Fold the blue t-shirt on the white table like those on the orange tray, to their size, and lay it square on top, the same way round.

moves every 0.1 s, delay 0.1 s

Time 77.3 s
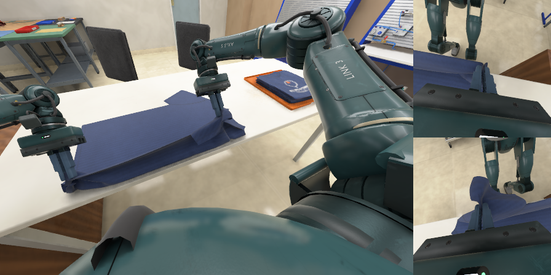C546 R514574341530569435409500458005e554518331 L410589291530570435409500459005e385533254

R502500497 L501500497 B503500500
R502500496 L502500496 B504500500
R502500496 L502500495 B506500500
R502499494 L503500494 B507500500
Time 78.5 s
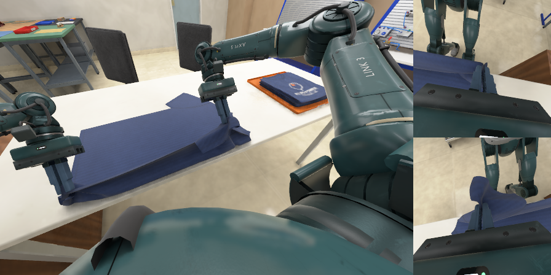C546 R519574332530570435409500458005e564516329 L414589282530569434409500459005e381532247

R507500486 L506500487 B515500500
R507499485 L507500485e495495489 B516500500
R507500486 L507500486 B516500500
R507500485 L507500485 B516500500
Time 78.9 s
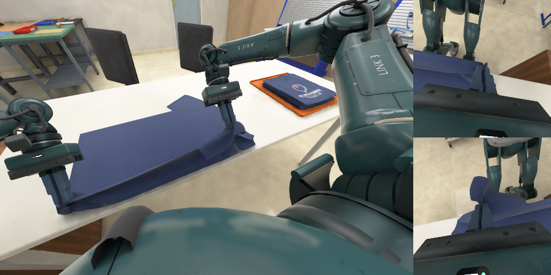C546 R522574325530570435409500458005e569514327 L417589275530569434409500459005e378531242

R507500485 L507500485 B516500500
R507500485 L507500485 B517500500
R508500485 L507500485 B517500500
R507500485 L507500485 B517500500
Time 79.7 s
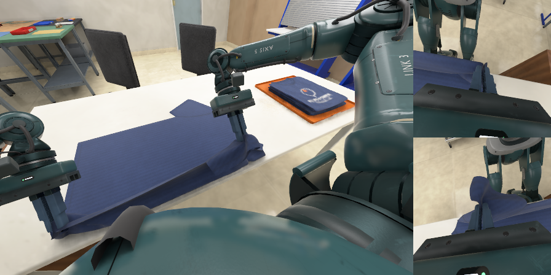C546 R528574312530570435409500458005e579514323 L423589262530569434409500459005e375531233

R507500486 L506500486 B516500500
R507500487 L506500487 B515500500
R506500488 L506500488 B514500500
R506499488 L506500488 B513500500
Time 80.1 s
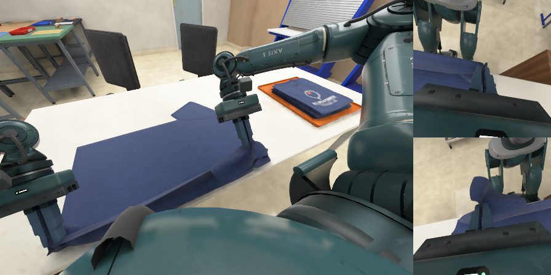C546 R531574306530569434409500458005e583514321 L426589256530569434409500459005e373531229

R505500489 L505500489e499496494 B512500500
R505500489 L505500489e499496494 B511500500
R505500490 L505500490 B511500500
R504500492 L504500491 B510500500
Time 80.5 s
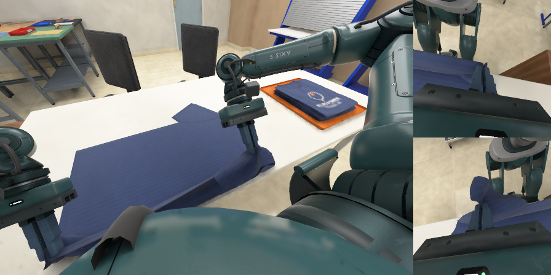C546 R533573301530570435409500458005e587515320 L428588251530569434409500459005e372530227

R504500493e503497497 L503500493 B508500500
R503500494 L503500494 B507500500
R503499494 L503500494 B506500500
R502500496 L502501496 B505500500
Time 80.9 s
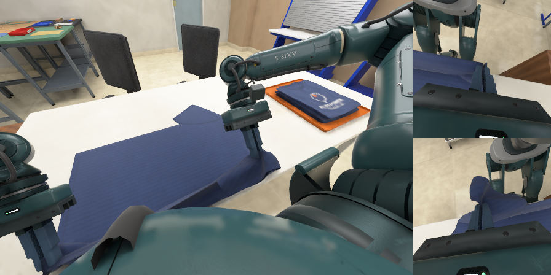C546 R535574298530569435409500458005e588514319 L430588248530569434409500459005e372531225

R501500497 L501500497 B503500500
R501500498 B502500500
hold
hold
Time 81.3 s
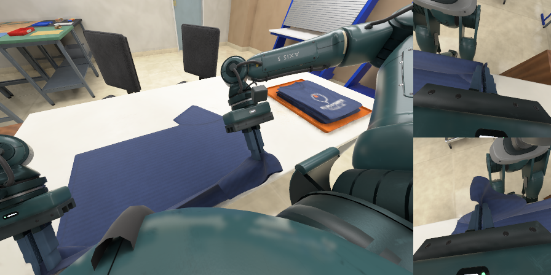C546 R535573297530569435409500458005e589514319 L430588247530569434409500458005e371531224

hold
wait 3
R497502507499500499500 L498501504
R493504514 L496503508499500500500
R490507520498500499500 L495505512497500499500
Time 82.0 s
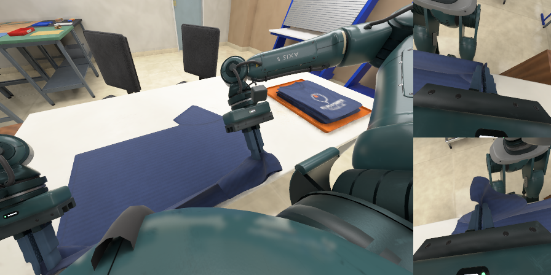C546 R535574298530569434409500458005e588515319 L430589248530569434409500459005e371531225

R488509524497500499500 L494505513497500498500
R488512526497500498500e475504513 L493507515497500498500
R487515527497500498500e474503512 L493509515497500499500
R487519527497500499500 L493510515497500499500
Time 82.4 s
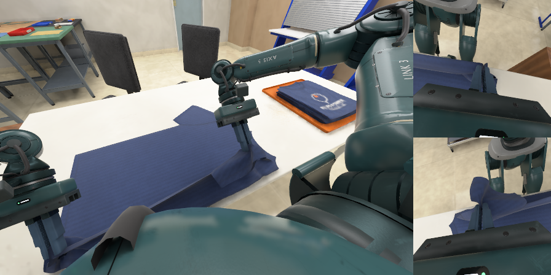C546 R530577308532565431409500458005e580516324 L427591253532566431409500458005e372533230

R488521526497500499500 L493511514497500499500
R490523522498500499500 L494513512497500499500
R491525519498500499500 L495514510497500499500
R493525516498499499500 L496513509498500499500
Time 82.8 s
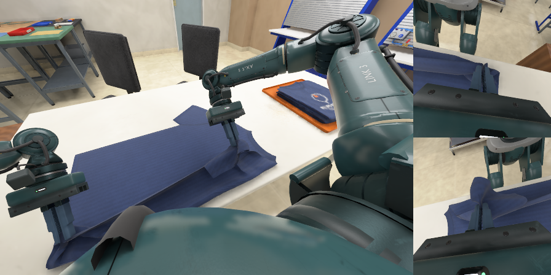C546 R525586319533561428409500459005e569521330 L424596259533562428409500458005e374536236

R494523512499499499500e481513506 L497512507498500499500
R496521509499500499500e485511504 L498510505498500499500
R497519507e487512504 L498509503
R498516505499500500500 L499508502
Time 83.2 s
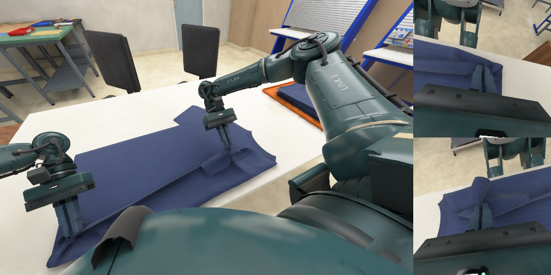C546 R522596325534558426409500458005e561528333 L423601263534558426409500458005e376539240

R499512502 L500506502500500500500
R500507501 L500503501
hold
hold
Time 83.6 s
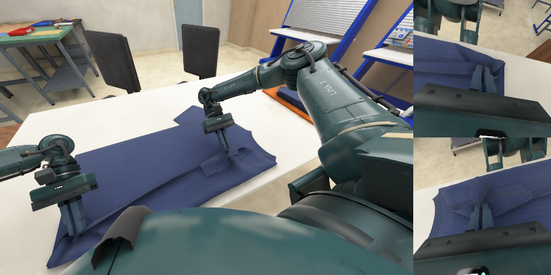C546 R522602326534557426409500458005e558532333 L423604263534558426409500458005e377541241

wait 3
R500501500 L500501500
R500504499 L501503498
R501506498 L501506497
R501507498e502509501 L501506496
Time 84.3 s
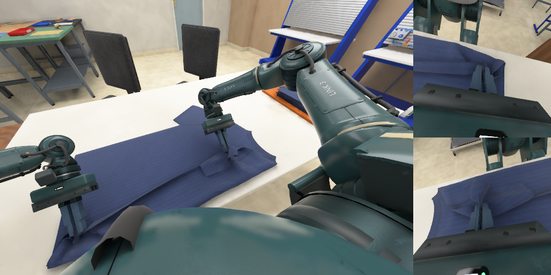C546 R522603326534558426409500458005e558532333 L423604263534558426409500458005e377541241

R501506498500500500511e506510500 L500505497499500499511
R503503500 L498503497
R505501501500500500517 L495502497500500500521e499498498
R506500503 L494501497e498496496
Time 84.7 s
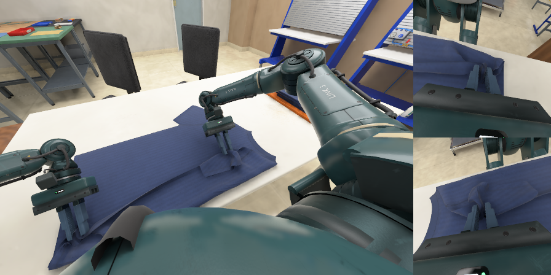C546 R523605325534558426409500458020e560535333 L422606262535557425409500458020e376542241

R507500503500500500516 L494501497500500500516e499498498
R506500503 L494500497
R506499503500500500514 L493500497500500501513
R506500503 L494501497
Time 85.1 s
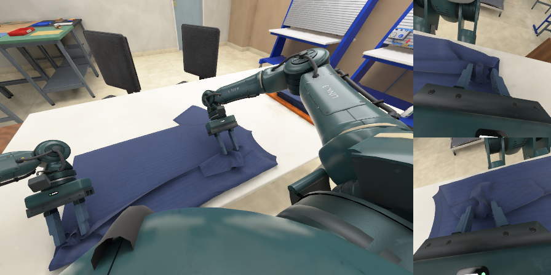C546 R525605326534558426409500458044e562535333 L420606260535557426409500458044e376541239

R505500503500500500507 L495501497500501500507
R504500502 L495501497
R503500502 L496500498
R501498503501500500500 L497498501502500501500
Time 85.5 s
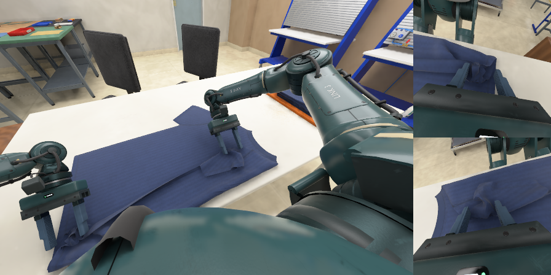C546 R528604327534557425409500458056e563535333 L418606259534557425409500459056e375541238

R499495504503500501500 L498495503503500502500
R498492505505500502500 L498492505504500503500
R497490507506500503500 L497490506506500503500
R495488509507500503500 L496488509507500503500
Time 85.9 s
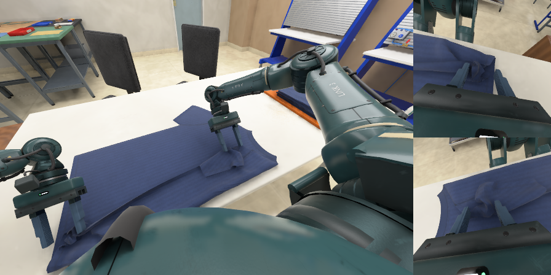C546 R527602329533562429409500458056e564533333 L417603261532562428409500459056e374539237

R494486511508500503500 L495486511508500504500
R494484513509500504500 L494484514509500504500
R493482515510500505500 L493482516510500505500
R491478518512500506500 L492478519512500506500
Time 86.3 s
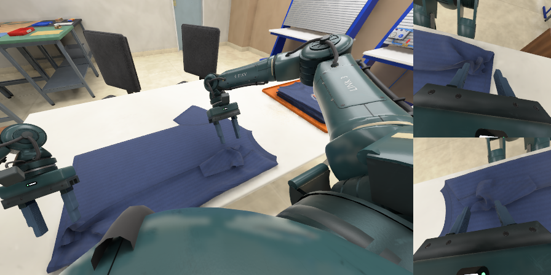C546 R525596334529572437409500459056e567528332 L414597266529572437409500459056e374535234

R490475520513500506500e503479495 L490475522513500506500
R488475522513500506500 L489474525513500506500
R487479524513500506500 L489477526513500506500e503483500
R488484525513500506500 L489484527513500506500e503485501
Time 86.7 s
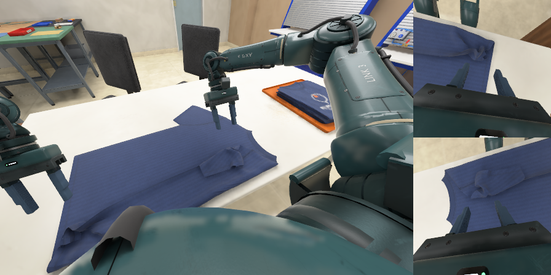C546 R520586344522585452409500459056e568520330 L410587276522585452409500458056e374528232

R488490524513500506500 L489489526513500506500
R488494523511500505500 L489493525511500505500
R489495523510500505500 L490495524510500505500
R489497522510500504500 L490497522509500504500
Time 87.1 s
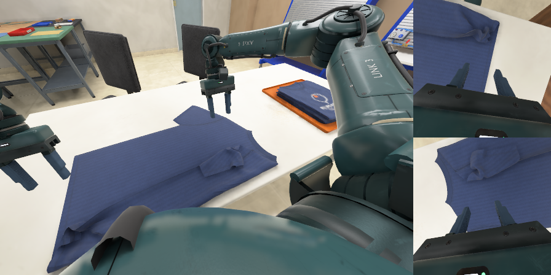C546 R515581354514594468409500459056e567517329 L405583287515594468409500458056e375524233

R490498519509500504500 L492498519508500504500
R492499516507500503500 L493499516507500503500
R494499513505500502500 L495499513506500503500
R496500507 L497500507
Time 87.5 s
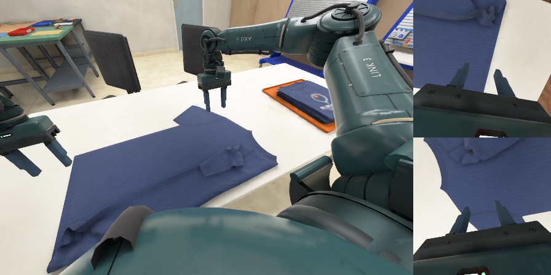C546 R511581362510597480409500459056e566517329 L402582295510597479409500458056e376523235

R499500502501500501500
hold
hold
R496502507502500501500 L496502507502500500500
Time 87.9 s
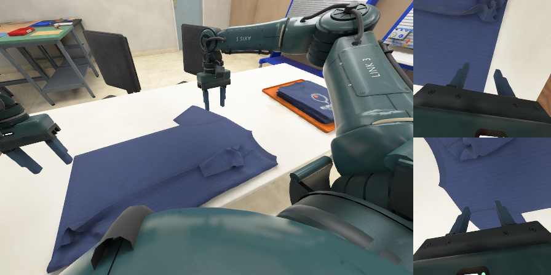C546 R511580363508598481409500459056e565517329 L401582297508598481409500458056e376523235

R493504516505500502500 L492504516503500501497
R490507523507500503500 L489506523504500502500
R489508526507500503497e487502503 L488508526505500503500e507500514
R488510528508500503500 L487511528506500503500
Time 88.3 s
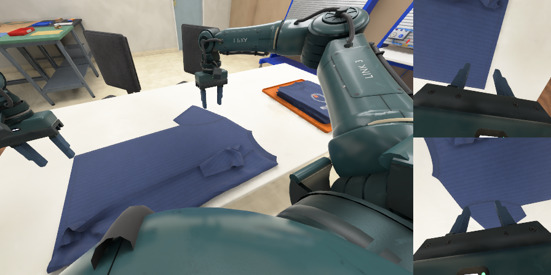C546 R507583370505599488409500459055e563518330 L398584304507599486409500458053e377524238

R487513529509500504500 L486513529506500503500
R487516529508500504500 L486515527505500503500
R488517528507500503500 L487516526505500502497
R489519525507500503500 L488519523505500502500
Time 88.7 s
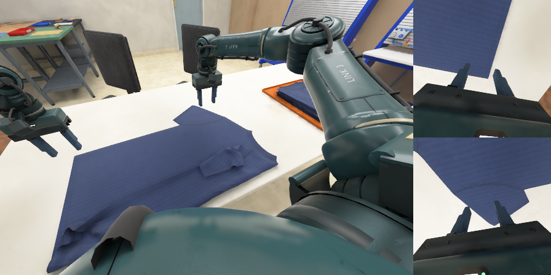C546 R502588383500600499409500459053e556521332 L392590316503600493409500458052e380526245

R490521522506500503497 L490521520504500502500
R492521518505500502500 L492521517503500502500
R493520515504500502500 L493520514503500501500
R495517511 L494517510
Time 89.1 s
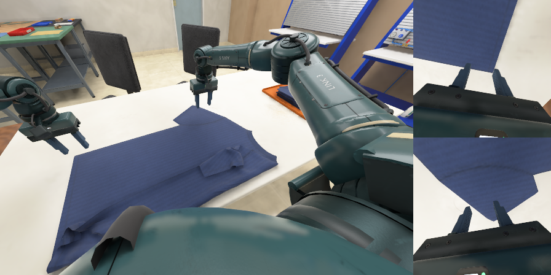C546 R498597392497600507409500458050e550528333 L388598324501600498409500458050e383531251

R497514508502500501500 L496512507501500501497
R498508504 L498507503501500501497
hold
hold
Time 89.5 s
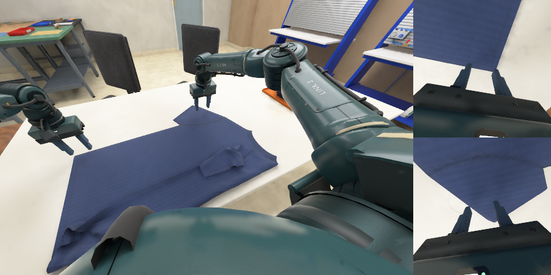C546 R497602394496599509409500459050e547532334 L387603327500600500409500458047e384534253

L500500500
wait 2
R500502500 L500502500
R500504500 L500504500
R500506500 L499506501
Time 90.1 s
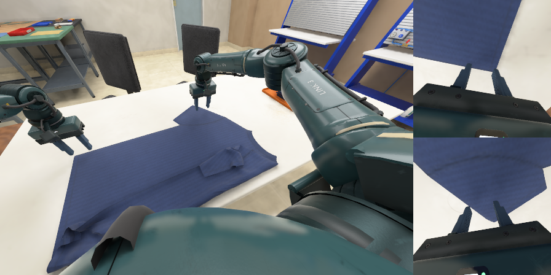C546 R497603394496599510409500459050e547532334 L387603327500600500409500458047e384534253

R500507500 L499507501
R500509500 L500508501
R500509500 L499509501
R500508500 L499508500
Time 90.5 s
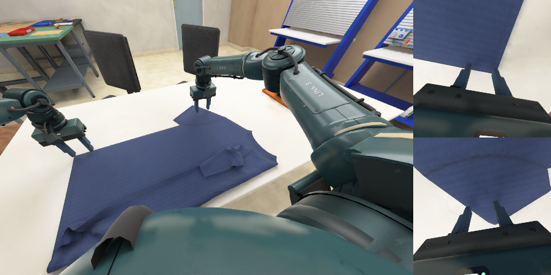C546 R497606395496599509409500459050e547534334 L386606327500600500409500458047e384536253

R500507500 L499508500
R500507500 L499507500
R500505500 L499505501
R500503500 L500502500
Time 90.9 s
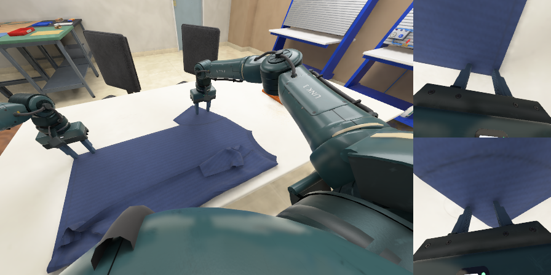C546 R497609395496599509409500459050e546535334 L386610327500600500409500458047e384537254

L500502500
hold
hold
R499502499500500500492 L502502500500500500493
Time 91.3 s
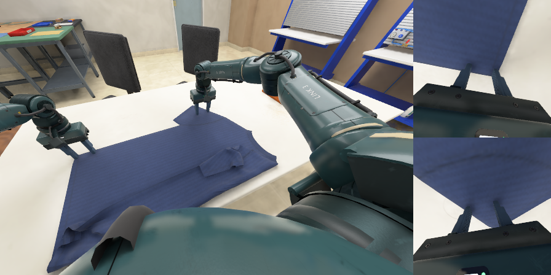C546 R497609395496599510409500459050e546536334 L386610327500600500409500458047e384537254

R497502498500500500490 L503502500500500500490
R497502497500500500490 L504502500500500500490
R497502497500500500490 L504502501500500499490
R497502497499500500490 L504502501
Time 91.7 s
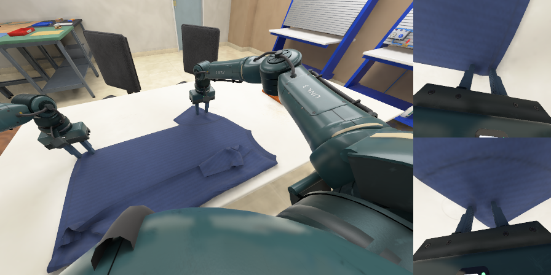C546 R496609394496599510409500459036e546535334 L387610327499600500409500458029e384537254

R497502497499500500490 L503502500500500500492
R497502497 L504502500
R498502497500500500490 L504502500500500500493
R498502497 L504502500
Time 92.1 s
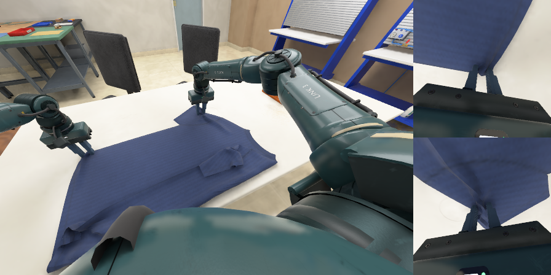C546 R495609393495599509409500459018e546535334 L389610328500600501409500458015e384537254

R498502498500500500493 L504502500499500500493
R497502497500500500494 L505502500499500499493
R496502496 L505502500500500499500
L504502500
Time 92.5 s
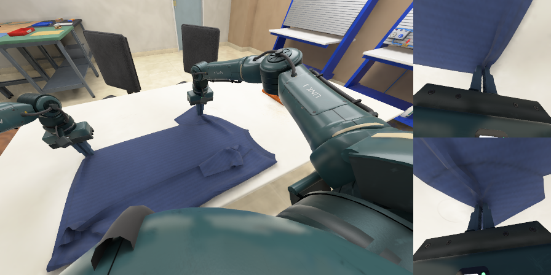C546 R493609391495599510409500459006e546535334 L390610328500600500409500458005e385537255

hold
R500502500500500500490 L501502500500500500490
hold
L500502500
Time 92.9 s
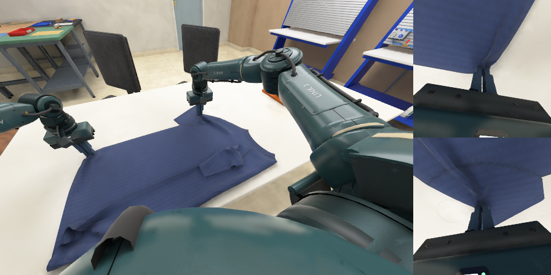C546 R493609391495599510409500459005e546535334 L391610328500600500409500458004e385537255

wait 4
R500496499 L500499500
R501490498501500500500e505489499 L501495499501500501500e498493496
R502484497502500501500e509484499 L501492498503500501500e496490494
R503481495502500501500 L501489497503500501500e495490491
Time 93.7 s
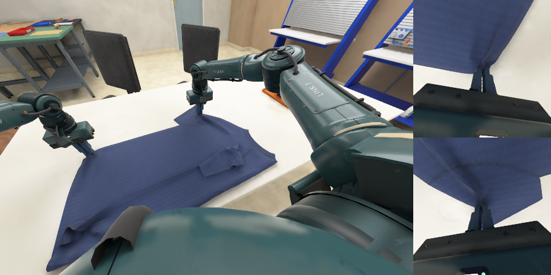C546 R493607390495599510409500458005e547532334 L391609327499600501409500458004e385536254

R504479493502500501500 L501488497503500501500e494494490
R504477492503500501500 L502488496504500502500e494492490
R505476490503500501500 L502487495504500502500e493491486
R506476488503500501500 L502487493504500502500
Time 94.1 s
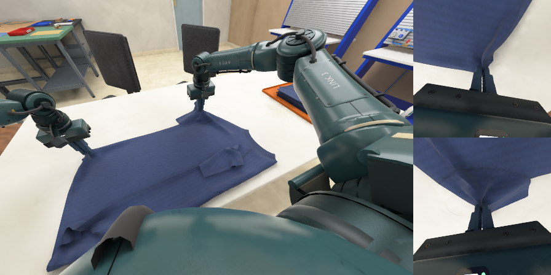C546 R495598388493599515409500458005e554525333 L392604326497600506409500458004e382532250

R507477486503500502500 L503487493505500502500
R508478484503500502500 L504488491506500503500
R511477480504500502500 L505488489507500503500
R512478475504500502500 L505489487507500503500
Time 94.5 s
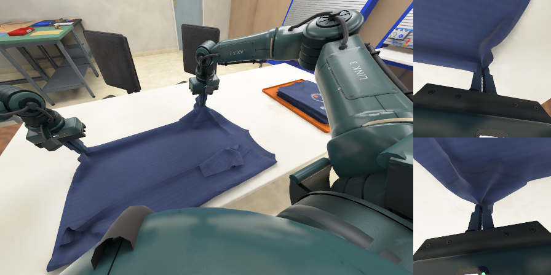C546 R498588382491598520409500458005e563518330 L393598323493599514409500458004e379529244

R514480471504500502500 L506489486508500504500
R515483468504500501500 L507491484508500504500
R516490468503500501500 L507495484508500504500
R515497468503500501500 L506498485508500504500
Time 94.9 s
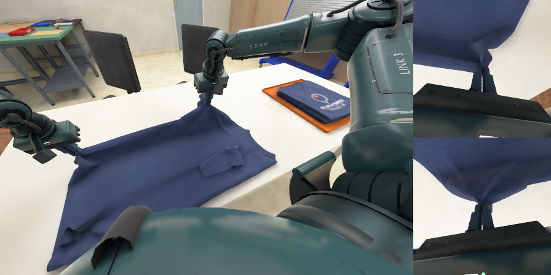C546 R503579370488596527409500458005e577512324 L396594316488596526409500459004e375527234

R515503468503500502500 L506501485508500504500
R515507468504500502500e527511489 L507503484508500503500
R515511469503500501500 L507504485508500504500
R514513472503500501500 L506504487507500504500
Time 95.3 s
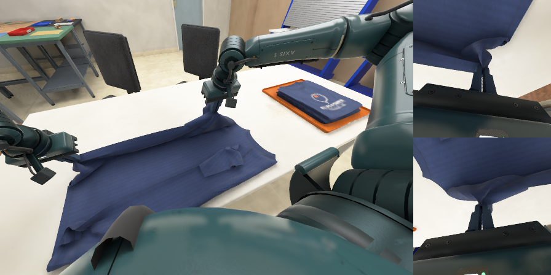C546 R510579356485593532409500458005e589514319 L399594310483591537409500458004e372528225

R512513475502500501500e518515493 L505506488506500503500
R510514478502500501500e515518495 L505506490506500503500
R508516483502500501500 L504507492506500503500
R507519485 L503509492505500502500
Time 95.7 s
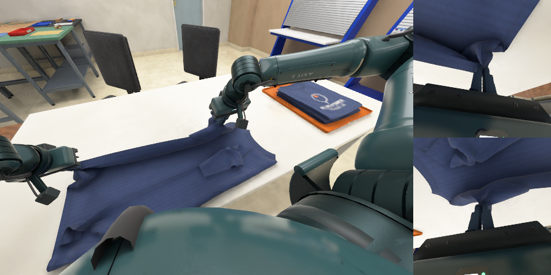C546 R515585345483592536409500458005e597521316 L401596304478586546409500458004e371530220

R506520487501500500500 L503510493505500502500
R506520489502500500500 L502510495504500502500
R505519491e504516500 L502509496503500502500
R503517493501500501500 L501508497503500502500
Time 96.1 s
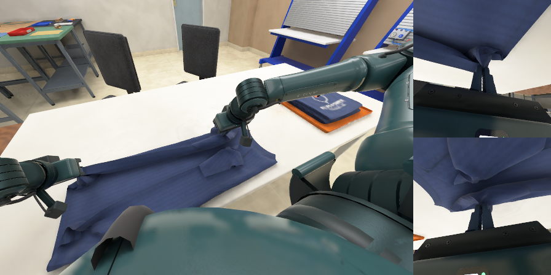C546 R518593339482591538409500458005e600526315 L403600301476582553409500458004e370534217

R503516494 L501508497503500501500
R502513495 L501507497
R501507498 L501504498501500500500
hold
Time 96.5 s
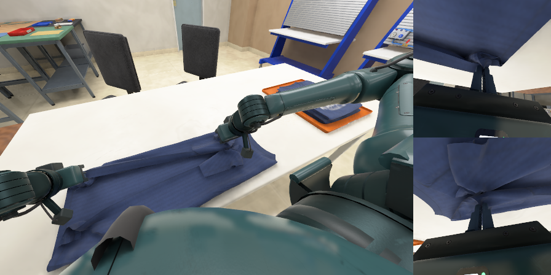C546 R519600336482590539409500458005e601531315 L403603300475579556409500458004e370536216

hold
hold
R499494503501500500500 L499499501
R497489506 L499498502
